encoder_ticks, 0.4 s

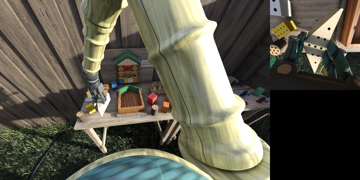R joints 145 -13 28 107 -9 -37 63, 637 105 161, 0 0 -100, -43 -90 0, 53. Torso joints 664. Base. Camera 129 -21 669, 72 -20 -67, -27 -96 0
3698,1896,2364,3263,1940,1625,2770,53,664,0,0,2048

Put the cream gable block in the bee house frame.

3737,1907,2319,3252,2007,1583,2871,39,663,0,0,2048
